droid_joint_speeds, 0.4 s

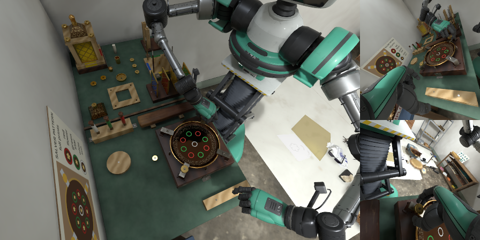R joints 90 40 -102 111 112 -54 -59, 335 -4 99, -1 0 -100, -48 88 0, 35, tips 15 22 124, 24 72 125, 6 72 125, -10 40 66, -22 39 60. L joints 61 65 -50 79 119 -76 -72, 516 320 178, 5 -18 -98, -24 95 -18, 48, tips 15 -4 125, 15 -89 125, 6 -44 74, -9 -40 66, -21 -39 59. Torso joints 264. Base. Camera 755 188 805, -40 -31 -86, -71 70 8

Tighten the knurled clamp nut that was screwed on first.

[0.00, -0.01, 0.00, 0.00, -0.01, 0.01, 0.02, 0.91, 0.003, 0.016, -0.004, -0.002, -0.008, -0.001, 0.000, -0.010, -0.002, 0.000, 0.000, 0.000, 0.000, 0.000, 0.000, 0.00, 0.00, 0.00, 0.00, 0.00, 0.00, 0.00, 0.51, 0.000, 0.000, 0.000, 0.000, 0.000, 0.000, 0.000, 0.000, 0.000, 0.000, 0.000, 0.000, 0.000, 0.000, 0.000, 0.000, 0.000, 0.000, 0.000]
